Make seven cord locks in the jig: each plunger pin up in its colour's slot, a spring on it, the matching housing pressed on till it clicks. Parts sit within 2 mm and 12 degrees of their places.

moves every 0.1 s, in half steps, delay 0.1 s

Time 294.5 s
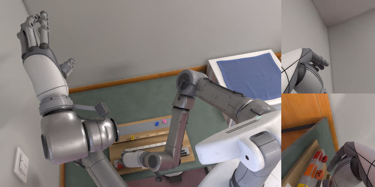C550 R465793401488583554401495486008t517533622i518568624m507546580r489543572e542702439 L446595370496517598537592486104t509510633i525388635m506387635r489387631e441685356

R499488513417496481500t501504500i501495500e567446542
R498490510433496485500t501504500i501495500e543458526
R500492506456496491500t501504500i500495500e521474513
R499494502478498495500t501504501i500495500e507486505
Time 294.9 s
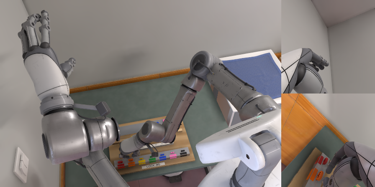C550 R465791401499600506401500484000t518538622i519562624m507546580r489543572e552692445 L446595370496517598537592486104t509510633i525388635m506387635r489387631e441685356

Rt500504501i500495500
R500498500498500499500t501504500i501495499
Ri500499500
Rt501507498i501494497m500501499r500500499
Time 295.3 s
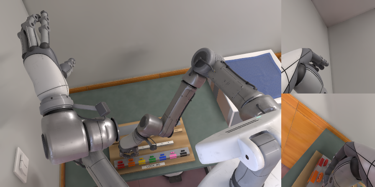C550 R465791401500600500401500484000t518542623i520557624m507547580r489543572e552691445 L446595370496517598537592486104t509510633i525388635m506387635r489387631e441685356

R503500497t501514494i502487492m500500497r500500497
R502502496t502521490i504480487m500500496
R502504494t502516492i503484490r500500497
R503508493t502508497i500491495m500500497r500500497
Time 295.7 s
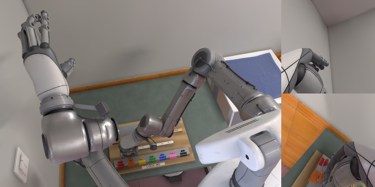C550 R465792401500600500401500484000t519545622i521555623m507547577r490543569e552692445 L446595370496517598537592486104t509510633i525388635m506387635r489387631e441685356

R503508493t500502499i500497498m500500497r500500497
R500506494t500500499i500500499m500500497r500500497
R502506496t500500499m500500497r500500497
R502506496m500501498r500501498
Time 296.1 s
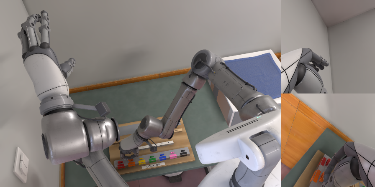C550 R465793400500600500401500484000t519544622i520556623m507547573r490543565e552694444 L446595370496517598537592486104t509510633i525388635m506387635r489387631e441685356

R502508496r500502499
R501508498t500501500m500500501r500501501
R503508499
R503512499t501505499i501496499m500500502
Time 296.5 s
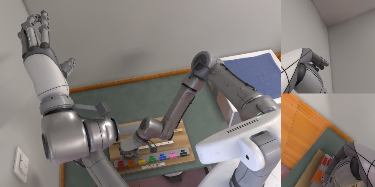C550 R465795400500600500401500484000t518543621i520556622m507547572r490545564e552695444 L446595370496517598537592486104t509510633i525388635m506387635r489387631e441685356

R503514499t503513495i503488494
R502518501t504521491i504482489m500501498r500501499
R504520502i504482489m500500497r500501497
R504522502i504483491m500500497
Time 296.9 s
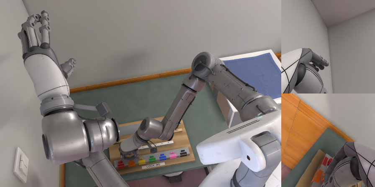C550 R465795400500600500401500483000t519544620i520554620m507548572r490545564e552696444 L446595370496517598537592486104t509510633i525388635m506387635r489387631e441685356

R504524502i504483490m500500497r499501497
hold
Rt499498503i499502504m500499510r500498509
Rt499500501i500500501
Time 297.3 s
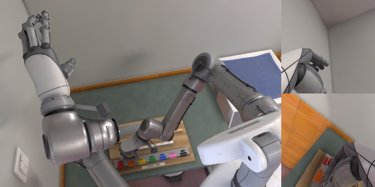C550 R465795400499600500401499483000t519544620i520553620m507548569r489546561e552697444 L446595370496517598537592486104t509510633i525388635m506387635r489387631e441685356

Rt500508498i501493497m500500506r500498506
R504518502t501517494i503486492m500500497r500501497
R504508502t501517494m500500496r500500497
R506496500503500499500t501515495i502488494m500499499
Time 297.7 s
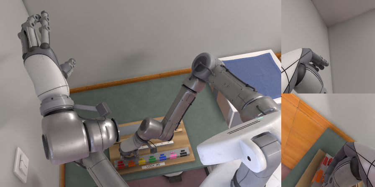C550 R465796400500600500401500484000t519543619i521553620m507547576r489544567e552697444 L446595370496517598537592486104t509510633i525388635m506387635r489387631e441685356

R506480500504502500500t500507499i501497499m499500502r500499502
R510474506516504502500t499498501i499507502r500499504
R519480512534506505500t499495502i498510503m500501505r500500504
R530496523555508507500m500500502
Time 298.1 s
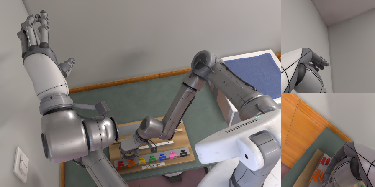C550 R467792402498599512401500486000t518542621i520559622m507546578r489543570e552694445 L446595370496517598537592486104t509510633i525388635m506387635r489387631e441685356

R535506531572510508500m500500502e464520481
R537510537584512506500m500500501e444534468
R538512539586514505500e433548458
R537514537581514503500
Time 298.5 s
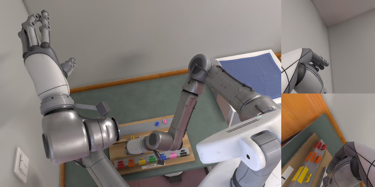C550 R473793411497583556400500493000t518538622i519563624m507546580r489544571e544701440 L446595370496517598537592486104t509510633i525388635m506387635r489387631e441685356

R528512531568512502500e465574458
R521512522549508501500e491572468
R513514510529504499500
R507510503
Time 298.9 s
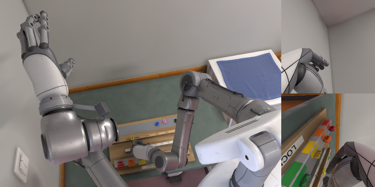C550 R479794418501553585400500501000t518538622i519563624m507547580r489544571e540713433 L446595370496517598537592486104t509510633i525388635m506387635r489387631e441685356

R503506499
hold
hold
hold
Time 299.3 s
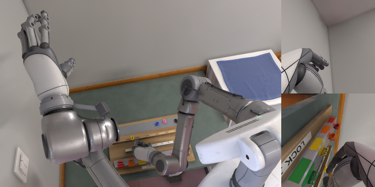C550 R479796418501550586400500501000t518538622i519563624m507547580r489544571e540714433 L446595370496517598537592486104t509510633i525388635m506387635r489387631e441685356

hold
R501504498
R501506498
R501508498
R501508498e512518498
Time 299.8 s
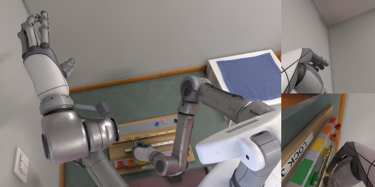C550 R479797418501550586400500501000t518538622i519563624m507547580r489544571e540715432 L446595370496517598537592486104t509510633i525388635m506387635r489387631e441685356

R501508498e518524499
R503508499e518524499
R503506499
R503504499
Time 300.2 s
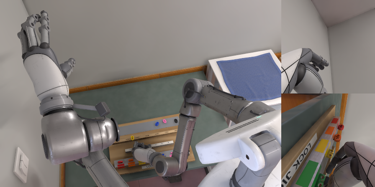C550 R479799418501550586400500501000t518538622i519563624m507547580r489544571e543719432 L446595370496517598537592486104t509510633i525388635m506387635r489387631e441685356

hold
R501500498
R501500498t500502500i500498500
Rt501505500i500495500
hold
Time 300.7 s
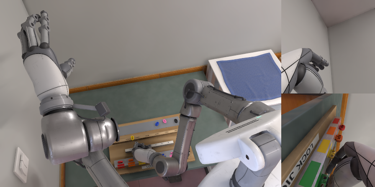C550 R479799418501550586400500501000t518539622i519563624m507547580r489544571e543719432 L446595370496517598537592486104t509510633i525388635m506387635r489387631e441685356

Rt501505500i501495500
Rt500501500i500499500
Rt501508497i502492496m500500498r500500499
Rt502514493i503486491m500500496r500500497
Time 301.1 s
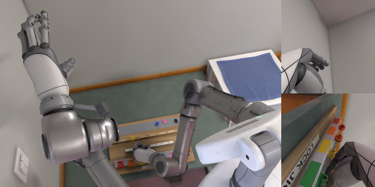C550 R479799418501550586400500501000t518543623i519559624m507547580r489544571e543719432 L446595370496517598537592486104t509510633i525388635m506387635r489387631e441685356

Rt501514494
Rt501508497i501493497m500500496r500500497
Rt500508497m500500497r500500497
Rt500508497m500500497r500500497
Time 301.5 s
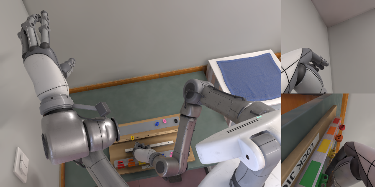C550 R479799418501550586400500501000t519545622i520556623m507547575r489544568e543719432 L446595370496517598537592486104t509510633i525388635m506387635r489387631e441685356

Rt500508496m500500497r500500497
hold
Rt500508496m500500497r500501497
hold
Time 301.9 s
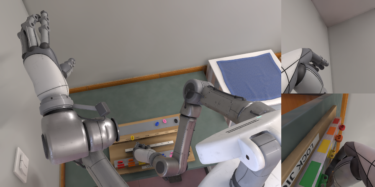C550 R479799418501550586400500501000t519545622i520556623m507547572r489544564e543719432 L446595370496517598537592486104t509510633i525388635m506387635r489387631e441685356

Rt500508496m500500497r500501497
hold
hold
Rt500508496m500501499r500502499
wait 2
Rt500504498i500497498r500499500
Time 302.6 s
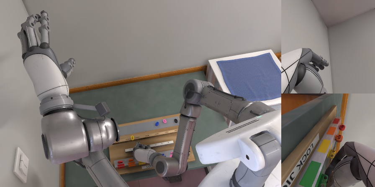C550 R479799418501550586400500501000t519545622i520556623m507548568r489547560e543719432 L446595370496517598537592486104t509510633i525388635m506387635r489387631e441685356

Rt500501500i500499500m500499500
Rt500499500i500501500
hold
Rt500498500i500502500
Rt500498500i500502500
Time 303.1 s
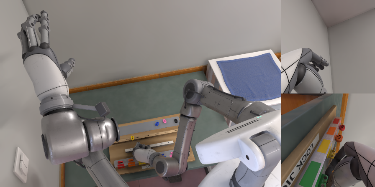C550 R479799418501550586400500501000t519544622i520557623m507547568r489546560e543719432 L446595370496517598537592486104t509510633i525388635m506387635r489387631e441685356

Rt500497500i500503500
Rm500500506r500499505
Ri500502501m499500508r500498507
Ri499502501m499501508r500498508
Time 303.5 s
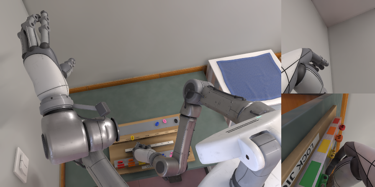C550 R479799418501550586400500501000t518541622i520560623m507546573r489544564e543719432 L446595370496517598537592486104t509510633i525388635m506387635r489387631e441685356

Rt501503500i500498501m499501507r500499507
Rt501505500i500495500
Rm500500503
Rt500502499i500497498
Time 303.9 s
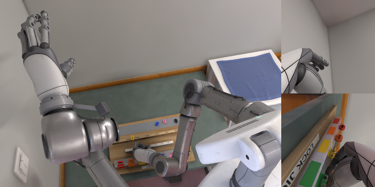C550 R479799418501550586400500501000t519544622i520557624m506547580r489543571e543719432 L446595370496517598537592486104t509510633i525388635m506387635r489387631e441685356

Rt500504498i501495497m500500499r500500498
Rt500505498m500500497r500500497
Rt501506498i501495498r500500497
Rt501507498m500500497r500500497
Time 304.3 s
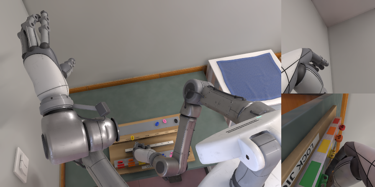C550 R479799418501550586400500501000t519545622i520556623m507547577r489543569e543719432 L446595370496517598537592486104t509510633i525388635m506387635r489387631e441685356

Rt501508497i501494497m500500497r500500497
Rt501508497i501493497m500500497r500500497
Rt501509496i501492496m500500497r500500497
Rt501509496m500500497r500501497
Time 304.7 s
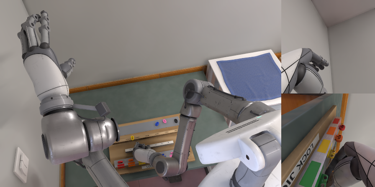C550 R479799418501550586400500501000t519545623i520555623m507547574r489543565e543719432 L446595370496517598537592486104t509510633i525388635m506387635r489387631e441685356

hold
Rm500500497r500501497
hold
Rt501510495m500500497r500501498
hold
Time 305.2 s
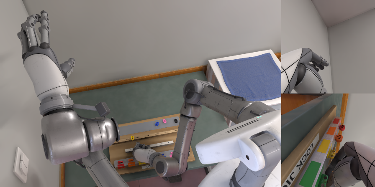C550 R479799418501550586400500501000t519545623i520555623m507547570r489545561e543719432 L446595370496517598537592486104t509510633i525388635m506387635r489387631e441685356

Rt501510495i501493496m500501498r500502499
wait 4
Rt501505498i501496498
Rt500500501i500499500
Rt500499500i500501500
hold
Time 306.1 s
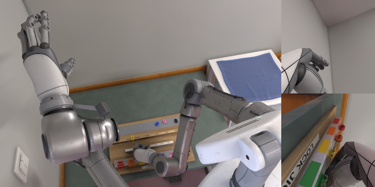C550 R479799418501550586400500501000t519545623i520556624m507548568r489547560e543719432 L446595370496517598537592486104t509510633i525388635m506387635r489387631e441685356

Rt500498500i500502500
Rt500498500
Rt499496500i499504500
Rm500500502r500499502
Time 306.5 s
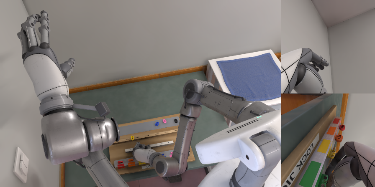C550 R479799418501550586400500501000t518543623i520557624m507548568r489547560e543719432 L446595370496517598537592486104t509510633i525388635m506387635r489387631e441685356

Rt500498500m500501504r500498505
Rm500499505r500497507
Rm500499508r500498507
Rr500499506
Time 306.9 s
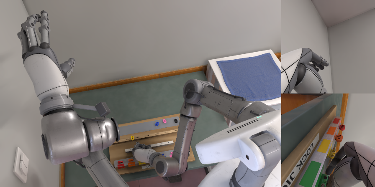C550 R479799418501550586400500501000t518540623i519561624m507548572r489544566e543719432 L446595370496517598537592486104t509510633i525388635m506387635r489387631e441685356

Rt501504500i501497500m500500507r500500504
Rt501505500i501496500
Rt501506500i501495500r500500501
Rt500502499i500499499
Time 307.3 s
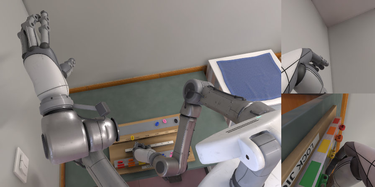C550 R479799418501550586400500501000t519544623i520558624m507547580r489544571e543719432 L446595370496517598537592486104t509510633i525388635m506387635r489387631e441685356

Rt500505498i500495498m500500498r500500499
Rm500500497r500500497
Rt501505498m500500496
Rt501507498i501495498m500500497r500500497
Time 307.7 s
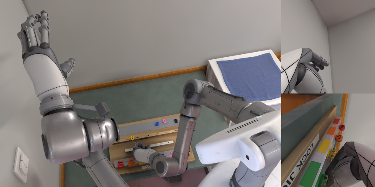C550 R479799418501550586400500501000t519545622i520556623m507547578r489544569e543719432 L446595370496517598537592486104t509510633i525388635m506387635r489387631e441685356

Rt501508497i501495497m500500497r500500497
Rt501509497i501494497m500500497r500500497
Rt501509496i501493496m500500497r500500497
Rt501509496i502492496m500500497r500501497
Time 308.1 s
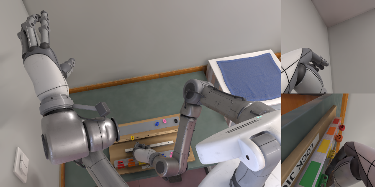C550 R479799418501550586400500501000t519545623i520556623m507548574r489544566e543719432 L446595370496517598537592486104t509510633i525388635m506387635r489387631e441685356

Rt501510495i502491495m500500497r500501497
Rt501509496i502492496m500500497
Rt501511495i501490495m500500497r500501498
Rt501510495i501491495m500500497
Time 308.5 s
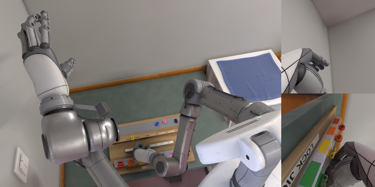C550 R479799418501550586400500501000t519545623i521556623m507548571r489545562e543719432 L446595370496517598537592486104t509510633i525388635m506387635r489387631e441685356

Rt501510496i501493496m500501498r500501498
Rt501511495i502492495r500501499
Rt501510496i501493496
Rt501512495i501491495
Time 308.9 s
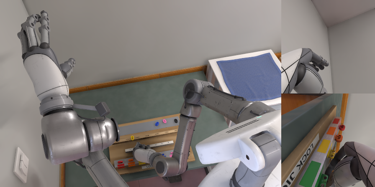C550 R479799418501550586400500501000t519545623i520556624m507548568r489546560e543719432 L446595370496517598537592486104t509510633i525388635m506387635r489387631e441685356

Rt501510496i501493496m500500499
Rt501512495i502491495
Rt501514493i502489493
Rt502515492i503487492
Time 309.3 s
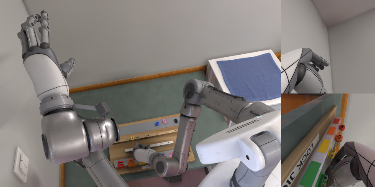C550 R479799418501550586400500501000t519545623i520556624m507549567r489546560e543719432 L446595370496517598537592486104t509510633i525388635m506387635r489387631e441685356

Rt502517491i503485491
Rt502519490i503484489
Rt502520490i504483489
Rt502520490
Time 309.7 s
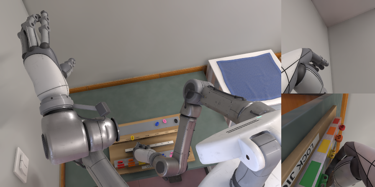C550 R479799418501550586400500501000t519545623i520556623m507548567r489546560e543719432 L446595370496517598537592486104t509510633i525388635m506387635r489387631e441685356

R501498498t502520490
R500496500t502520490
R500494500t502517491i503485490
R500490500t502515492i503487492
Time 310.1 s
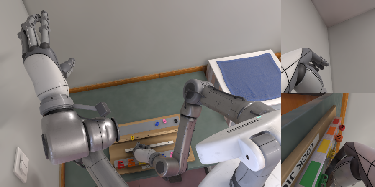C550 R479799418501550586400501501000t519546623i520556624m507548567r489546560e543719432 L446595370496517598537592486104t509510633i525388635m506387635r489387631e441685356

R502490501t502517491i503485491
R502490501t501512494i502490494r500501499
R503488499t501509496i502493496
R502482496t501509496
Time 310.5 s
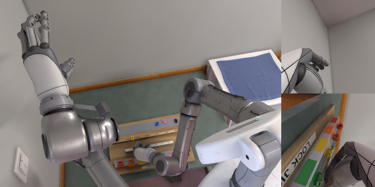C550 R479797419501550586400500501000t519546623i520556624m507548567r489547560e544718433 L446595370496517598537592486104t509510633i525388635m506387635r489387631e441685356

R500474496502500501500t501509496
R500472483504496502500t501509495
R498480462506490500500e480494492
R498490441511484500500e478516480
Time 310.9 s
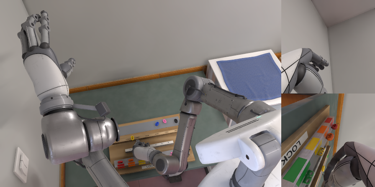C550 R479792416499549587400500499000t519546623i521556624m507548567r489547560e542716433 L446595370496517598537592486104t509510633i525388635m506387635r489387631e441685356

R495496427514478502500e492542473
R497498434513480501500t501510495i500491495r500500501e507550477
R499500454508488501500t502512494i501490494e509538484
R502500479504494502500t502514493i502488493e507520492
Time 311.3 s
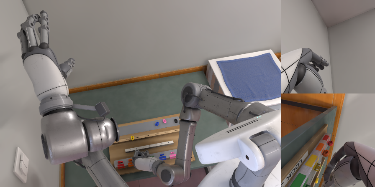C550 R477791403487542590401500485000t519545623i520556623m507548567r489547560e542725428 L446595370496517598537592486104t509510633i525388635m506387635r489387631e441685356

R501498492t502513494i502489494
Rt501509496i501493496r500500499
hold
hold
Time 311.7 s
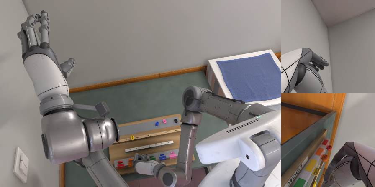C550 R477791402485541590401500484000t519545623i520556623m507548567r489547560e542726428 L446595370496517598537592486104t509510633i525388635m506387635r489387631e441685356

R501500498503500499500e503508497
R501502498507500499500e509518495
R502506496513500501500e512530487
R502508494517500500500e514538482
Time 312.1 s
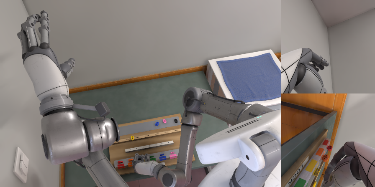C550 R477792402485538591401501484000t519546623i520556624m507548567r489547559e544729427 L446595370496517598537592486104t509510633i525388635m506387635r489387631e441685356

R502508494514500502500e515534485
R502504496510500502500e515524491
R503504499e515518495
R503504499e516516498
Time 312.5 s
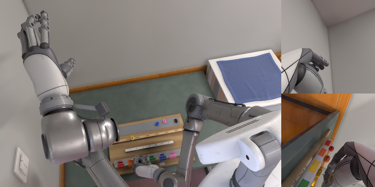C550 R477793401485529594401502484000t519546623i520556624m507548567r489547559e547735424 L446595370496517598537592486104t509510633i525388635m506387635r489387631e441685356

R503504499e516514498
R501504498e514512497
Re510508497
R501502498
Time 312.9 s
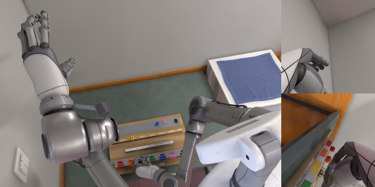C550 R477794401485529594401502484000t519546623i520556624m507548567r489547559e549738423 L446595370496517598537592486104t509510633i525388635m506387635r489387631e441685356

R503502499
hold
hold
hold
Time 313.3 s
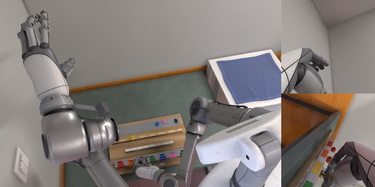C550 R478795401485529594401502484000t519546623i520556624m507548567r489547559e550739423 L446595370496517598537592486104t509510633i525388635m506387635r489387631e441685356

hold
R501496498
hold
R501496498
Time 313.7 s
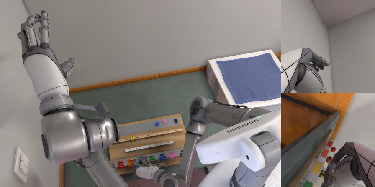C550 R477795401485529594401502484000t519546623i520556624m507548567r489547559e550738423 L446595370496517598537592486104t509510633i525388635m506387635r489387631e441685356

hold
hold
hold
hold
R501500498
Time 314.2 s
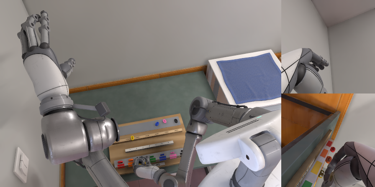C550 R477794401485529594401502484000t519546623i520556624m507548567r489547559e550738423 L446595370496517598537592486104t509510633i525388635m506387635r489387631e441685356

hold
R503500499t501507497i500494497
R503500499t500502499i500498499
Rt500499500i500501500
